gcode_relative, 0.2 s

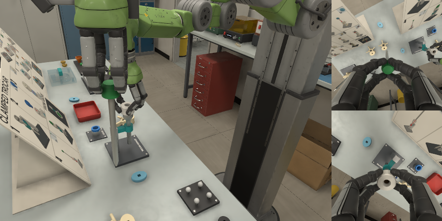R 561 -33 1027, 0 0 -100, 63 -78 0, 15, tips 19 -15 144, 18 16 145, -18 19 145, -18 -19 145. L 674 206 1226, 0 0 -100, -43 -90 0, 1, tips 19 10 145, 18 -7 145, -18 -5 145, -18 6 146. Base. Camera 770 549 1389, -44 -74 -52, -87 49 4

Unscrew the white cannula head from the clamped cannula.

T1 G91 G1 X-0.6 Y-0.2 Z0.2 A0.3 B-0.3 C11.5 S0.0
T2 G91 G1 X0.0 Y0.0 Z0.0 A0.0 B0.0 C0.0 S0.0
